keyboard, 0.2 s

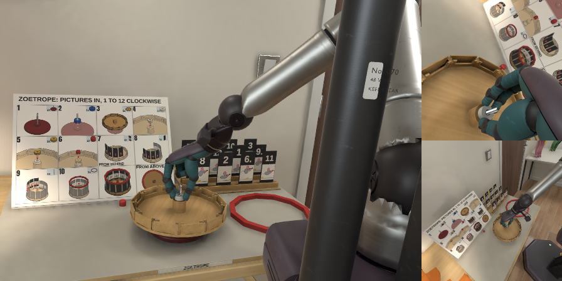R -44 356 825, 0 100 0, -92 0 39, 14, tips 15 32 125, 24 61 125, 6 60 125, -10 43 56, -22 42 51. Base. Camera 460, 2 26 97, 100 -8 0

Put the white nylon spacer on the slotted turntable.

> z2 thumb -1 -10 2 index 1 6 2 middle 1 5 1
